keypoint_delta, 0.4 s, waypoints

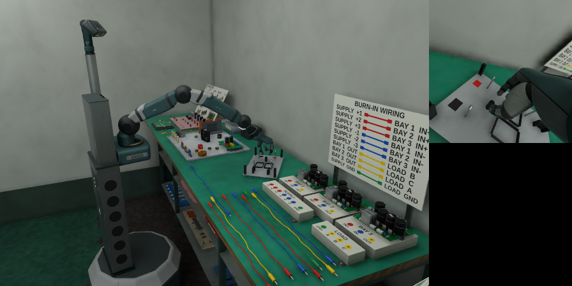R 276 662 1702, 7 98 20, 97 -2 -25, 16, tips 15 25 124, 15 68 126, 7 44 74. Base. Camera 1527, -1 33 94, 100 3 0

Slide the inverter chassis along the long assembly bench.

R500502502496501501505501499t500500500i500500500m500500500 B500500500
